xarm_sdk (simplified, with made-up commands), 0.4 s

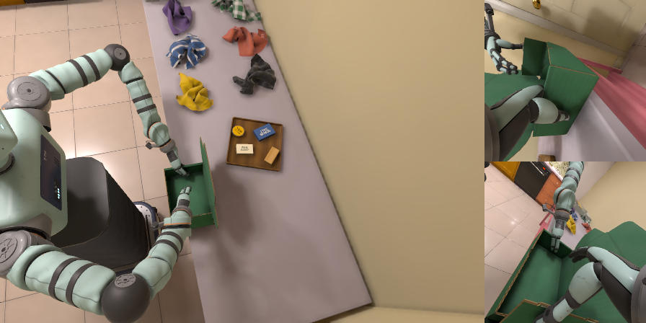R 421 -113 137, 2 7 -100, 35 94 7, 81, tips 15 -22 98, 18 100 98, 4 100 99. L 449 81 25, 47 -7 -88, -7 99 -12, 3, tips 9 -46 102, 17 -60 104, 4 -63 105. Base. Camera 447 -417 1180, 19 37 -91, 96 -25 10
right.set_servo_cartesian([420.9, -112.5, 137.1, 175.9, -0.1, 159.8])
right.set_gripper_position(850)
right.move_thumb(15.1, -21.7, 97.7)
right.move_index(18.0, 99.7, 97.8)
right.move_middle(3.7, 99.8, 99.3)
left.set_servo_cartesian([448.7, 80.7, 25.2, -172.2, 27.6, -172.1])
left.set_gripper_position(33)
left.move_thumb(8.5, -45.7, 102.2)
left.move_index(17.0, -60.1, 104.4)
left.move_middle(3.7, -62.7, 104.5)
base.move(0.0, 0.0, 0.0)

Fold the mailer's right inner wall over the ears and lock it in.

right.set_servo_cartesian([408.4, -164.1, 136.4, 173.0, 0.0, 155.1])
right.move_thumb(12.2, -20.6, 97.5)
right.move_index(17.9, 99.4, 97.6)
right.move_middle(3.7, 99.9, 99.3)
left.set_servo_cartesian([448.8, 80.0, 19.7, -172.9, 28.1, -172.7])
left.set_gripper_position(0)
left.move_thumb(18.1, -74.7, 83.3)
left.move_index(17.1, -41.8, 98.4)
left.move_middle(4.0, -53.8, 102.2)
base.move(0.0, 0.2, 0.0)
